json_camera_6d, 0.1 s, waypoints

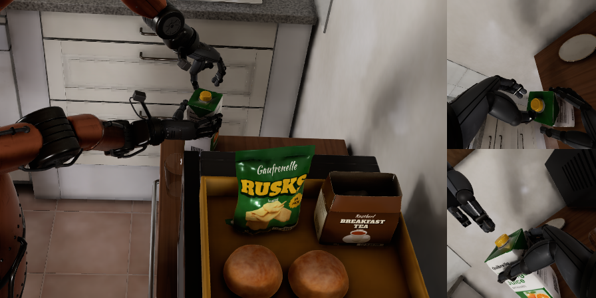R -51 -90 1557, 50 -52 69, 86 39 -32, 80, tips 13 -7 104, 17 86 105, 3 86 105, -10 86 102. L -40 -152 1517, -8 73 68, -88 27 -39, 37, tips 13 -15 104, 20 -64 105, 5 -65 105, -8 -34 55. Camera 2019, 9 -73 -68
{"right": {"position": [-0.051, -0.090, 1.557], "rotation": [0.108, -0.756, -0.646, 0.862, 0.395, -0.318], "gripper": 0.080, "thumb": [0.013, -0.007, 0.104], "index": [0.017, 0.086, 0.105], "middle": [0.003, 0.086, 0.105], "ring": [-0.010, 0.086, 0.102]}, "left": {"position": [-0.040, -0.152, 1.517], "rotation": [0.468, 0.628, -0.622, -0.880, 0.265, -0.395], "gripper": 0.037, "thumb": [0.013, -0.015, 0.104], "index": [0.020, -0.064, 0.105], "middle": [0.005, -0.065, 0.105], "ring": [-0.008, -0.034, 0.055]}}

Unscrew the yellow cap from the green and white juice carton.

{"right": {"position": [-0.052, -0.090, 1.557], "rotation": [0.113, -0.762, -0.638, 0.864, 0.393, -0.316], "gripper": 0.081, "thumb": [0.013, -0.008, 0.105], "index": [0.017, 0.086, 0.105], "middle": [0.003, 0.086, 0.105], "ring": [-0.010, 0.086, 0.102]}, "left": {"position": [-0.040, -0.152, 1.517], "rotation": [0.468, 0.626, -0.623, -0.880, 0.272, -0.389], "gripper": 0.037, "thumb": [0.013, -0.015, 0.104], "index": [0.020, -0.064, 0.105], "middle": [0.005, -0.065, 0.105], "ring": [-0.008, -0.034, 0.056]}}
